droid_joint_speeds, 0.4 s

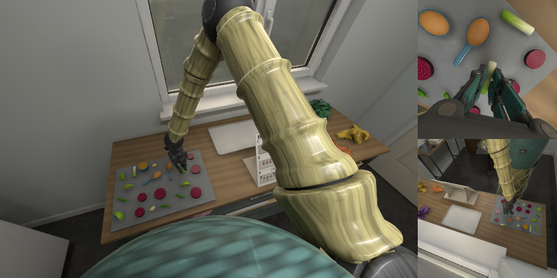R joints 119 -3 24 110 -64 -22 54, 616 5 64, 0 -1 -100, 39 -92 1, 15. Torso joints 829. Base. Head -15 48. Camera 126 -21 815, 65 -17 -74, -26 -97 0

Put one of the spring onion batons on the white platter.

[0.01, 0.00, 0.01, 0.01, 0.01, -0.01, 0.00, 0.89, 0.000, 0.000, 0.000, 0.000, 0.00, 0.00]
